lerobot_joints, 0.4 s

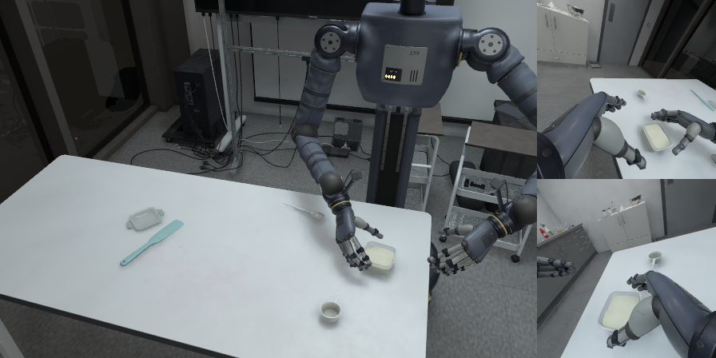R joints 10 15 -30 93 31 -33 53, 547 -3 55, 14 81 -57, 98 -17 0, 96, tips 15 -12 123, 21 106 124, 4 107 125, -13 107 122, -28 105 102. L joints 36 49 -52 85 112 -34 4, 569 156 128, -14 -81 -57, -99 17 0, 96, tips 15 12 123, 21 -106 124, 4 -106 125, -13 -107 122, -28 -104 102. Torso joints 713. Camera 1486 27 964, -76 -27 -59, -30 95 -4
{"right_j1.pos": 9.8, "right_j2.pos": 14.6, "right_j3.pos": -29.7, "right_j4.pos": 93.2, "right_j5.pos": 30.6, "right_j6.pos": -32.7, "right_j7.pos": 52.6, "right_grip.pos": 100, "right_thumb_x.pos": 15.4, "right_thumb_y.pos": -12.0, "right_thumb_z.pos": 122.8, "right_index_x.pos": 21.1, "right_index_y.pos": 106.1, "right_index_z.pos": 123.9, "right_middle_x.pos": 4.1, "right_middle_y.pos": 106.7, "right_middle_z.pos": 125.2, "right_ring_x.pos": -12.5, "right_ring_y.pos": 107.1, "right_ring_z.pos": 121.6, "right_little_x.pos": -28.2, "right_little_y.pos": 104.7, "right_little_z.pos": 102.0, "left_j1.pos": 36.4, "left_j2.pos": 48.9, "left_j3.pos": -52.0, "left_j4.pos": 85.1, "left_j5.pos": 111.9, "left_j6.pos": -33.5, "left_j7.pos": 3.8, "left_grip.pos": 100, "left_thumb_x.pos": 15.1, "left_thumb_y.pos": 12.0, "left_thumb_z.pos": 123.1, "left_index_x.pos": 21.1, "left_index_y.pos": -105.6, "left_index_z.pos": 124.2, "left_middle_x.pos": 4.0, "left_middle_y.pos": -106.2, "left_middle_z.pos": 125.3, "left_ring_x.pos": -12.5, "left_ring_y.pos": -106.9, "left_ring_z.pos": 121.5, "left_little_x.pos": -28.1, "left_little_y.pos": -104.4, "left_little_z.pos": 102.2, "t1.pos": 713.4}

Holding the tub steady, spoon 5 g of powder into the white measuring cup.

{"right_j1.pos": 10.3, "right_j2.pos": 18.0, "right_j3.pos": -26.0, "right_j4.pos": 104.7, "right_j5.pos": 31.3, "right_j6.pos": -43.2, "right_j7.pos": 56.5, "right_grip.pos": 100, "right_thumb_x.pos": 15.4, "right_thumb_y.pos": -12.4, "right_thumb_z.pos": 122.9, "right_index_x.pos": 21.1, "right_index_y.pos": 106.1, "right_index_z.pos": 123.8, "right_middle_x.pos": 4.1, "right_middle_y.pos": 106.9, "right_middle_z.pos": 125.1, "right_ring_x.pos": -12.5, "right_ring_y.pos": 107.3, "right_ring_z.pos": 121.6, "right_little_x.pos": -28.3, "right_little_y.pos": 104.8, "right_little_z.pos": 101.8, "left_j1.pos": 36.4, "left_j2.pos": 48.8, "left_j3.pos": -52.0, "left_j4.pos": 85.0, "left_j5.pos": 111.9, "left_j6.pos": -33.6, "left_j7.pos": 3.8, "left_grip.pos": 100, "left_thumb_x.pos": 15.0, "left_thumb_y.pos": 12.0, "left_thumb_z.pos": 123.1, "left_index_x.pos": 21.1, "left_index_y.pos": -105.6, "left_index_z.pos": 124.2, "left_middle_x.pos": 4.0, "left_middle_y.pos": -106.2, "left_middle_z.pos": 125.3, "left_ring_x.pos": -12.6, "left_ring_y.pos": -106.9, "left_ring_z.pos": 121.5, "left_little_x.pos": -28.1, "left_little_y.pos": -104.4, "left_little_z.pos": 102.2, "t1.pos": 713.4}
